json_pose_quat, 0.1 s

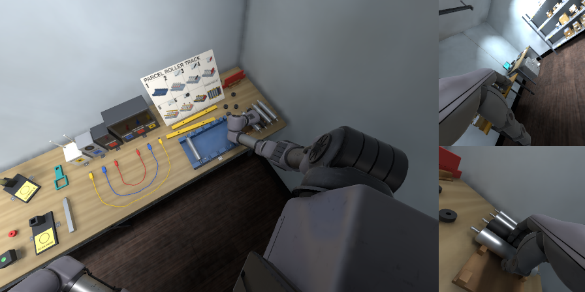R 284 -602 35, -11 -25 -96, -37 -89 27, 37, tips 15 21 124, 23 73 125, 5 72 125, -11 40 66, -27 38 59. L 436 495 297, -26 37 -89, 11 -91 -41, 96, tips 15 12 123, 26 -105 124, 5 -106 125, -16 -106 122, -40 -102 103. Base. Head -60 68. Camera 189 -49 924, 19 -32 -93, -87 -50 0
{"right": {"position": [0.284, -0.602, 0.035], "rotation": [0.136, 0.971, -0.196, -0.030], "gripper": 0.037, "thumb": [0.015, 0.021, 0.124], "index": [0.023, 0.073, 0.125], "middle": [0.005, 0.072, 0.125], "ring": [-0.011, 0.040, 0.066], "little": [-0.027, 0.038, 0.059]}, "left": {"position": [0.436, 0.495, 0.297], "rotation": [0.202, -0.969, -0.079, 0.117], "gripper": 0.096, "thumb": [0.015, 0.012, 0.123], "index": [0.026, -0.105, 0.124], "middle": [0.005, -0.106, 0.125], "ring": [-0.016, -0.106, 0.122], "little": [-0.040, -0.102, 0.103]}, "base": [0.000, 0.000, 0.000], "head": [-1.047, 1.186]}

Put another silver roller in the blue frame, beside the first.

{"right": {"position": [0.284, -0.602, 0.029], "rotation": [0.136, 0.971, -0.196, -0.029], "thumb": [0.015, 0.020, 0.124], "index": [0.022, 0.073, 0.125]}}
